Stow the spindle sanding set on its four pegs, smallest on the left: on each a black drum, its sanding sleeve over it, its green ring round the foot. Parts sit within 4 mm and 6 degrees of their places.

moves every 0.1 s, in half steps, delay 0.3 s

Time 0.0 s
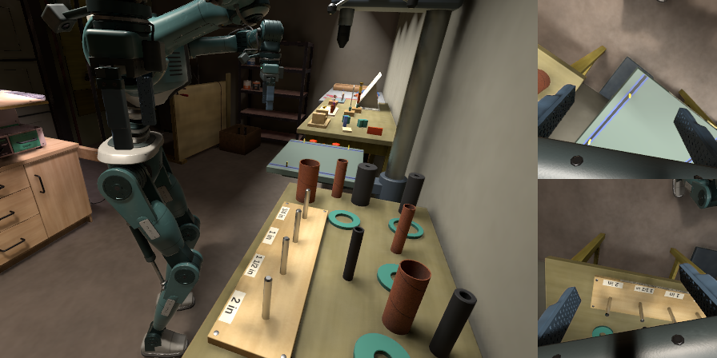C525 R454531349500600500487500599110e486477417 L500544487500600500488500599110e477496558

hold
B500499501
B500495503
B501489506
B502483508
B502479511
B502475513
B502471516
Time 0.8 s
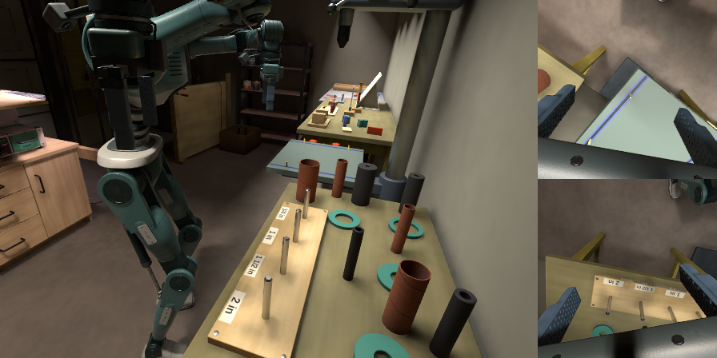C525 R456531347500600500486500599110e488477414 L500544486500600500487500599110e477496556

B503467517
B503465518
B504464519
B504464520
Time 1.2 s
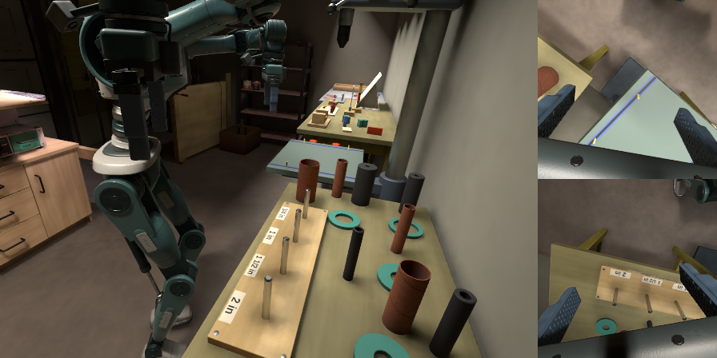C525 R465531338500600500482500598110e494477407 L503544479500600500483500599110e477496547

B503464520
B503465519
B503467517
B503469516
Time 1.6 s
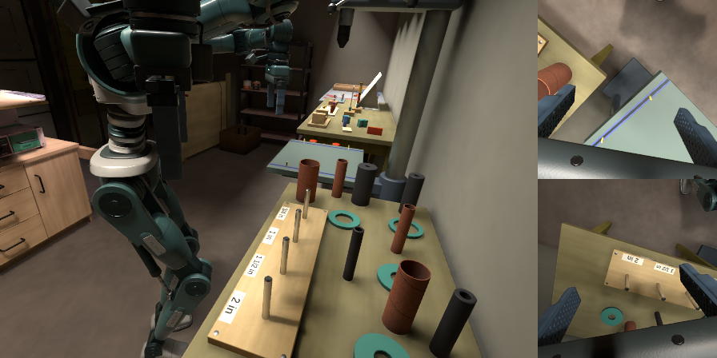C525 R475531328500600500477500597110e500477399 L506544470500600500478500598110e477496539

B502473515
B502477513
B502481510
B501486507
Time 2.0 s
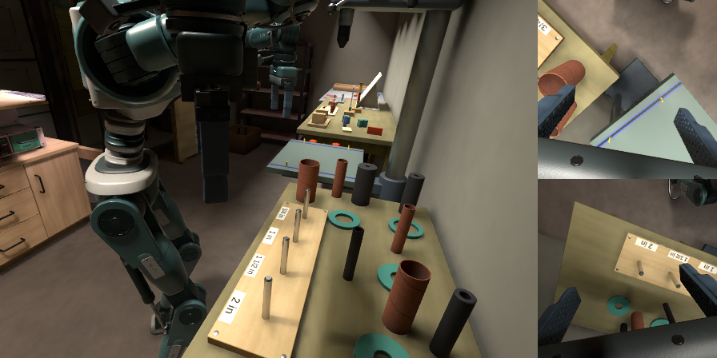C525 R488531317500600500471500596110e510477389 L511544461500600500472500596110e477496527

B501491505
hold
hold
hold
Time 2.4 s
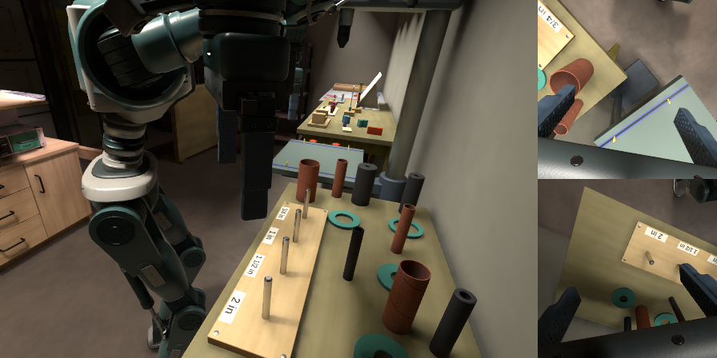C525 R494531312500600500469500595110e513477386 L513544457500600500470500595110e477496523

hold
hold
hold
hold
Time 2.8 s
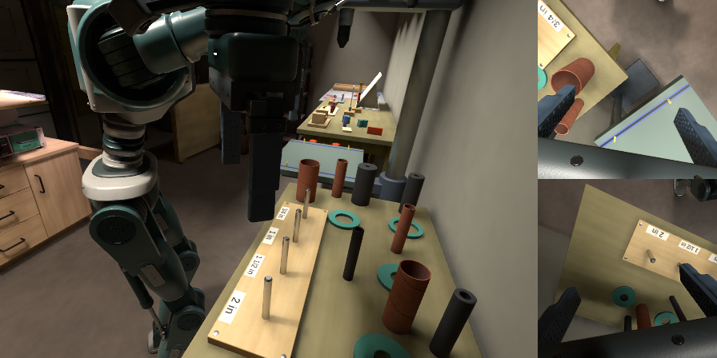C525 R495531313500600500468500595110e513477386 L513544457500600500469500595110e477496523

L483500512
L462500524
L439500540
L424500551
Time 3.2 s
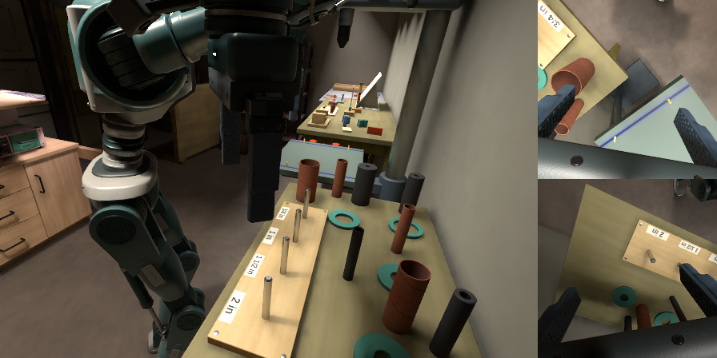C525 R495531312500600500468500595110e513477386 L512544458500600500469500595110e477496524

L419500555
L420500552
L435500541
L454500529
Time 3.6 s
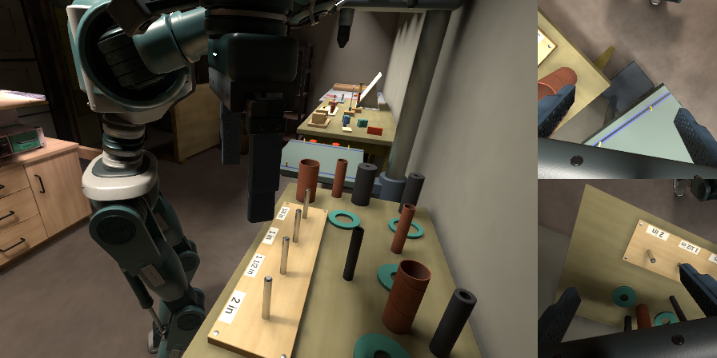C525 R495531313500600500468500595110e513477386 L497544468500600500469500595110e469497538

L478500515
hold
hold
L500500500
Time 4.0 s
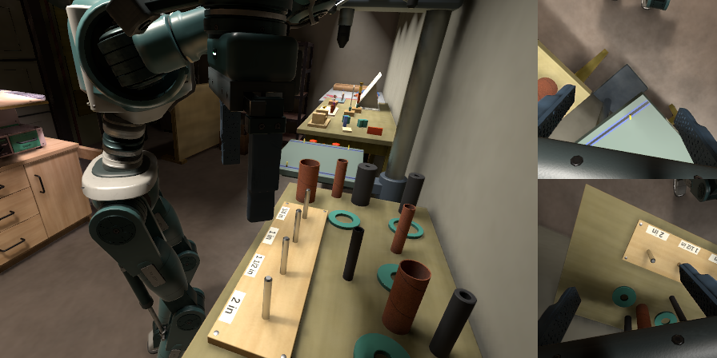C525 R495531313500600500468500595110e513477386 L486544474500600500469500595110e463497545

hold
B499501507
B498503519
B496505532
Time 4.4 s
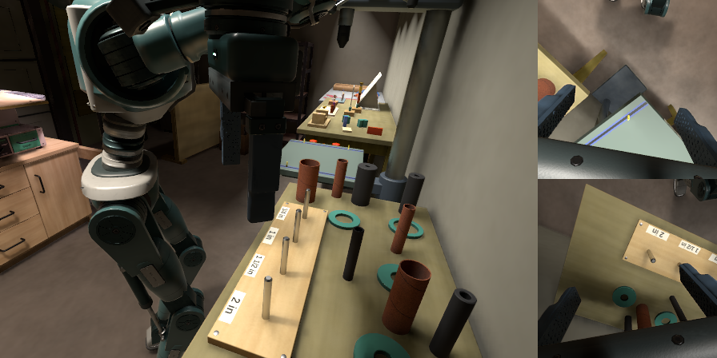C525 R495531313500600500468500595110e513477386 L486544475499600500469500595110e463497545

B495506544
B494507555
B493509564
B491510570
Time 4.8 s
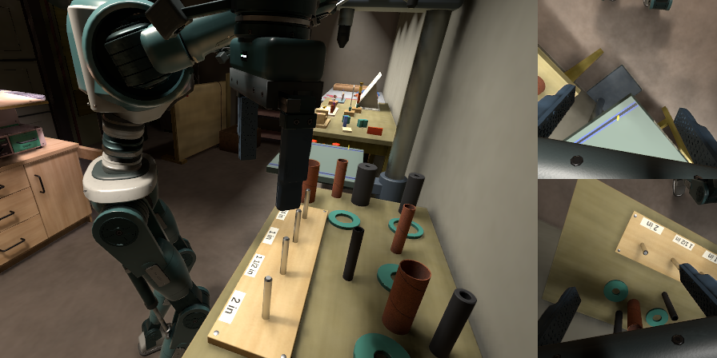C525 R503531321500600500460500592110e515477396 L481544482499600500461500592110e451497551

B491510574
B491510575
B491510574
B491509571
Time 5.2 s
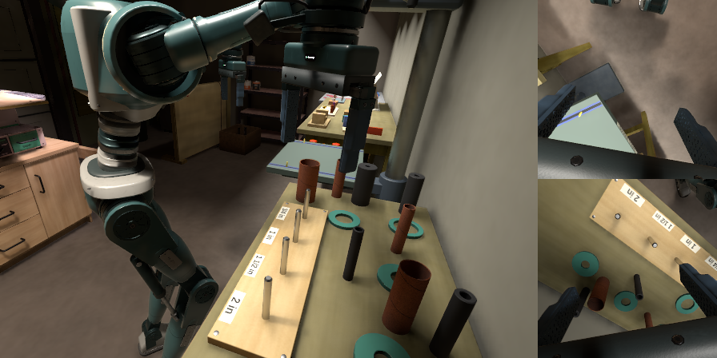C525 R518531342500600500445500583110e517477414 L467544496499600500445500584110e430497557

B492508565
B494508557
B495507546
B496505534
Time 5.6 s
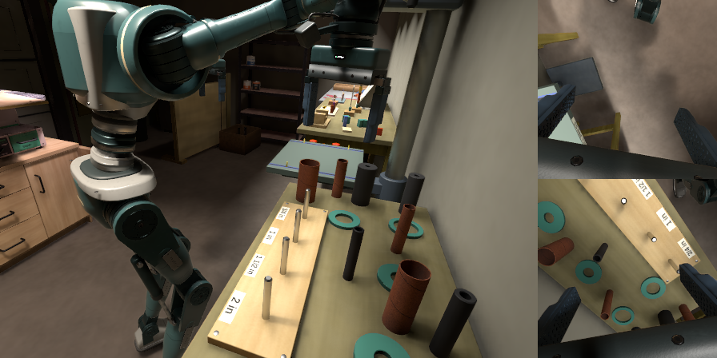C525 R532531373500600500426500567110e513477446 L445544510500600500427500568110e391497561

B497503522
L501500497 B499501509
hold
hold
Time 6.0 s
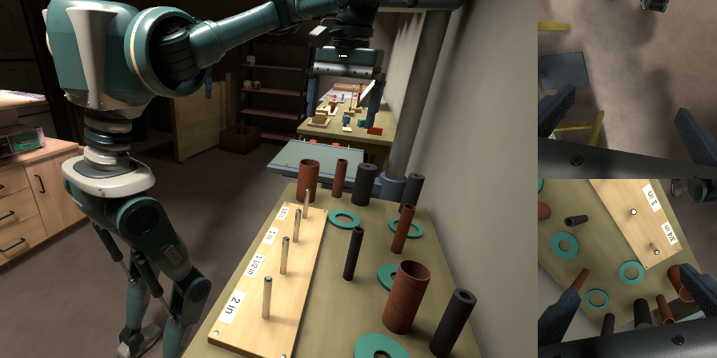C525 R535531388500600500419500559110e509477457 L435544515500600500420500560110e376497560

hold
hold
R503514484498496501491
R510530465496490501474
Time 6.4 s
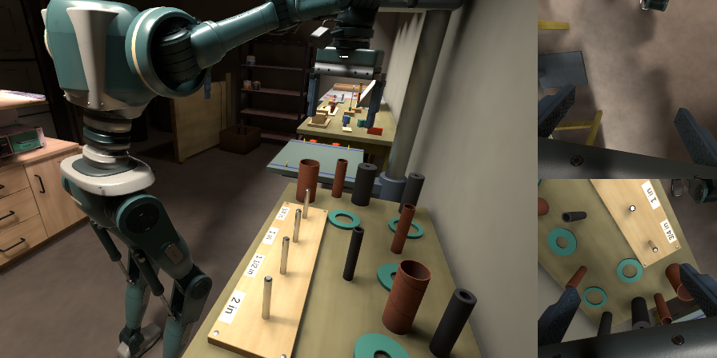C525 R536531389500600500419500559110e508477459 L435544515499600500420500560110e374497559

R514546445495486504500
R518554436493482504468
R520560429491480505500
R520562429490478503461
